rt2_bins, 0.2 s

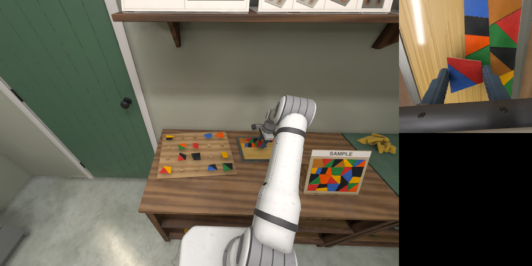R 682 -228 831, 4 0 -100, 100 6 4, 49. Base. Camera 6 153 1568, 72 2 -70, 3 -100 0

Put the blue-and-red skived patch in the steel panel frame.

0 139 101 117 129 127 126 151 128 128 128
